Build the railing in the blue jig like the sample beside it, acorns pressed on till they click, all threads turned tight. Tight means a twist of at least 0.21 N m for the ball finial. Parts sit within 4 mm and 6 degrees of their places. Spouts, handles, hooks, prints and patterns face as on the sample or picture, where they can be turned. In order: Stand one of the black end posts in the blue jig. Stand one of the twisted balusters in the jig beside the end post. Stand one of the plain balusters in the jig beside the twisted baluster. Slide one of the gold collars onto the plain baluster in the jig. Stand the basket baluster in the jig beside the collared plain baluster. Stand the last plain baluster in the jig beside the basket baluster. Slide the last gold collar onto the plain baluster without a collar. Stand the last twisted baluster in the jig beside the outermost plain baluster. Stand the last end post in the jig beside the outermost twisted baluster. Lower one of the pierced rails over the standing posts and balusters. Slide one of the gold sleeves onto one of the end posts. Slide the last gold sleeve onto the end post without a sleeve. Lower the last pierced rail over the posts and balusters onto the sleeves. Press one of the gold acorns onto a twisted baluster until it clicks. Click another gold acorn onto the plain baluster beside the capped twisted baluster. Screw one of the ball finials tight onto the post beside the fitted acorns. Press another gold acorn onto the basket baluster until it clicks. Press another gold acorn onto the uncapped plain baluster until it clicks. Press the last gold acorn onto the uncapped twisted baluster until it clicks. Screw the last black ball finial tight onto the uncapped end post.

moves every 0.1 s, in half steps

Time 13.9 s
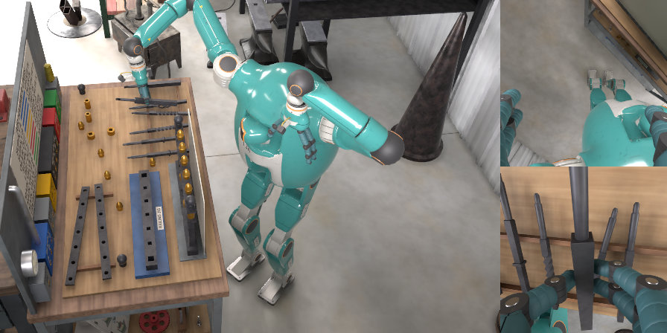C547 R426868675514598486471517594011t500486644i512514646m488514646e471785730 L552793546500600500423500564126t500575645i512426647m488426647e614769523

R500478392481480515500e473512492
R500480394483480515500
R500480394483480515500
R500478394481478515500
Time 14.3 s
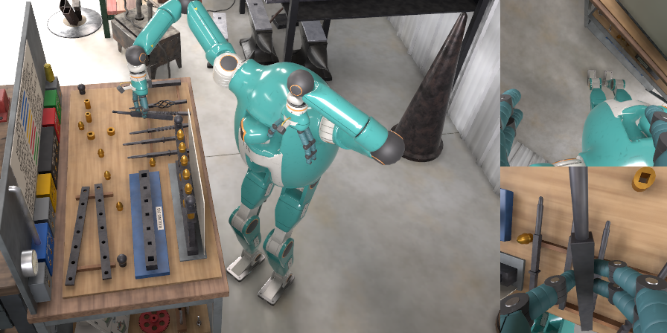C547 R426864651506597475455525586011t500486644i512514646m488514646e464787727 L552793546500600500423500564126t500575645i512426647m488426647e614769523

R502478394481478513500
R500480394481480513500
R500480394483480515500
R500478394483480515500
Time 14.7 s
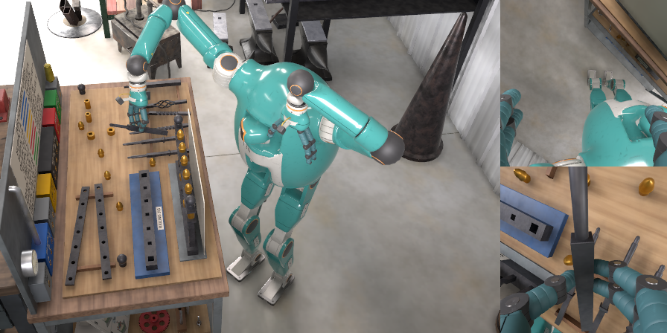C547 R426860628500593463439530573011t500486644i512514646m488514646e453789719 L552793546500600500423500564126t500575645i512426647m488426647e614769523

R502478394481480515500
R502480394481478515500
R502482396481480515500
R506482394481480517500
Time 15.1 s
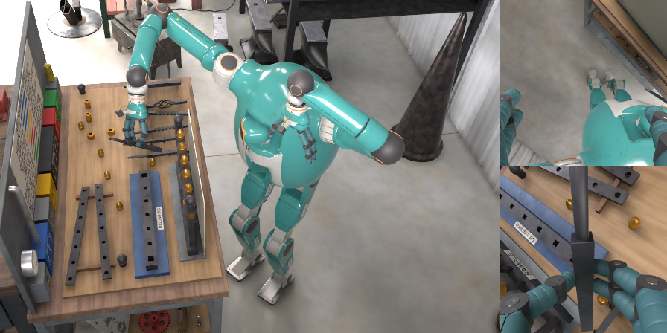C547 R427857604497586450425531558011t500486644i512514646m488514646e441792708 L552793546500600500423500564126t500575645i512426647m488426647e614769523

R510484394481480517500
R514486395479480517500
R515488397479482515500e463512433
R517488397479482515500e467514427
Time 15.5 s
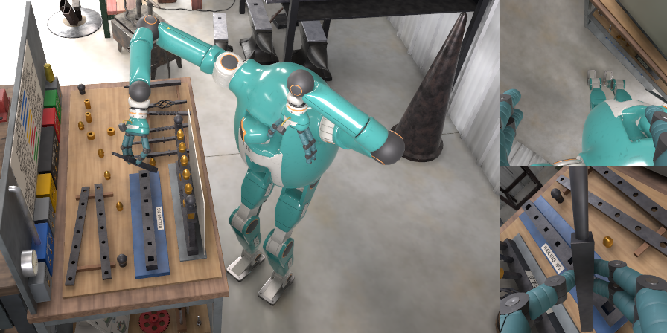C547 R430854581495577437414529542011t500486644i512514646m488514646e432796693 L552793546500600500423500564126t500575645i512426647m488426647e614769523

R518488395477480516500e471516428
R518494395479480517500e473520424
R516484395477482516500
R517490397479482517500
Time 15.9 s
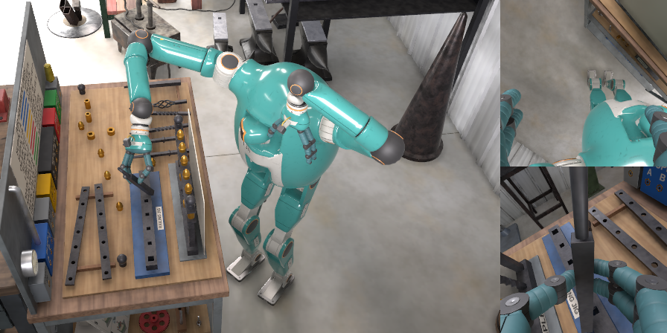C547 R433852560497567426407524526011t500486644i512514646m488514646e426800677 L552793546500600500423500564126t500575645i512426647m488426647e614769523

R517492397479482517500
R516490395479482517500
R516490395479480517500
R516490395477480516500m500467481e502526418
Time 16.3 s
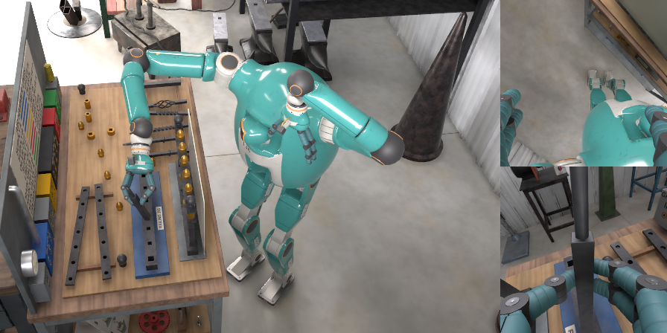C547 R437850536501554416402516509011t500486644i512514646m488514646e424807658 L552793546500600500423500564126t500575645i512426647m488426647e614769523

R513490397477482514500
R513490399479482515500
R513492403481482517500
R510500417483486515500
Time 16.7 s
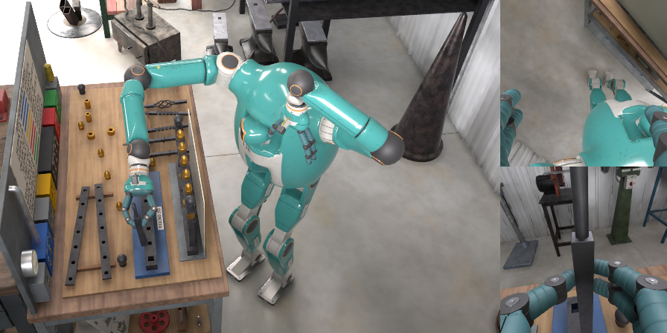C547 R441848514509540409400505493011t500486644i512514646m488514646e427811640 L552793546500600500423500564126t500575645i512426647m488426647e614769523

R506508438487490511500
R502510466491494507500
R499508486
hold
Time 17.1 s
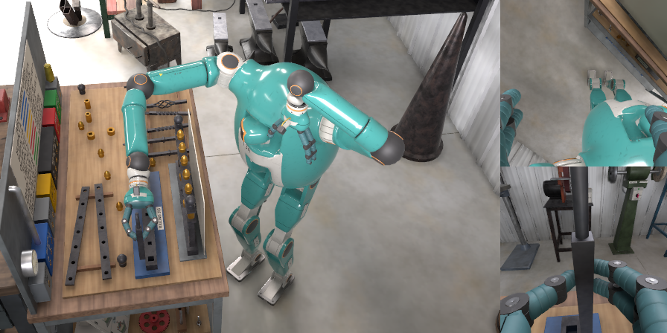C547 R442851504511535407401499487011t500486644i512514646m488514646e430814631 L552793546500600500423500564126t500575645i512426647m488426647e614769523

hold
hold
hold
R512502505498500500500
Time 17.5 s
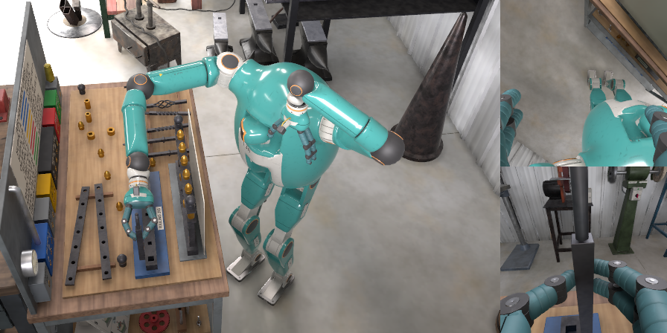C547 R443851504511535407401499488011t500486644i512514646m488514646e430814632 L552793546500600500423500564126t500575645i512426647m488426647e614769523

R523502510496500498500
R525504512496500496500
R523500510494498498500
R516504505
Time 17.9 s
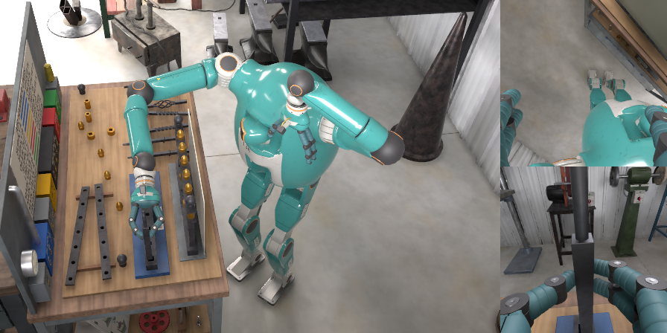C547 R448852506513531406401500487011t500486644i512514646m488514646e429823635 L552793546500600500423500564126t500575645i512426647m488426647e614769523

R506508502
R502508500
R502514502
R500514500t500536476i500467482m500467480
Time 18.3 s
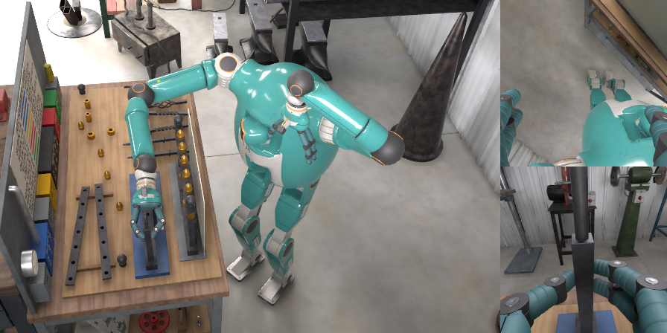C547 R448854506513531406401500487011t500486644i512514646m488514646e429826635 L552793546500600500423500564126t500575645i512426647m488426647e614769523

R500516500
R500518502
R500520502
R500518500
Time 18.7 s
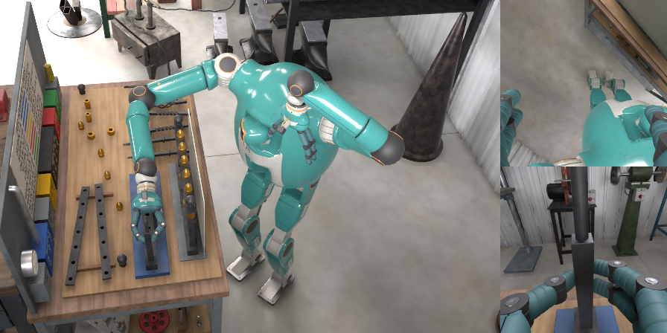C547 R448858506513531406401500487011t500486644i512514646m488514646e429830635 L552793546500600500423500564126t500575645i512426647m488426647e614769523

R500514500
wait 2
R500504500t500529483i500474487m500474486
Rt500511496i500491497m500490497
Rt500499500i500501500m500501500
